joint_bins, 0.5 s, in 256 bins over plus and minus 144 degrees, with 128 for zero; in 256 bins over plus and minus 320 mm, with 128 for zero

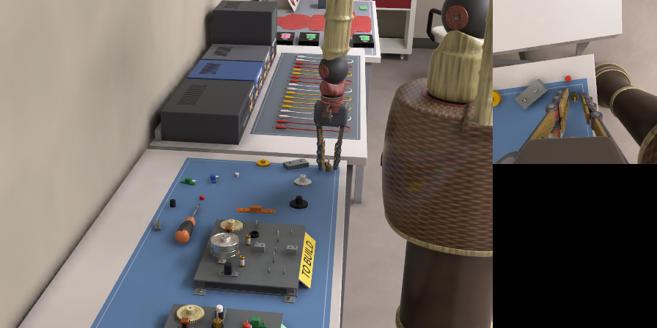R joints 26 25 55 97 4 3 54, 379 -172 30, 0 0 -100, -99 -10 0, 27. Torso joints 435. Base. Camera -22 1661 847, 31 -86 -41, -94 -34 0

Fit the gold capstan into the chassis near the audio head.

128 128 128 128 128 128 128 16 128 128 128 128
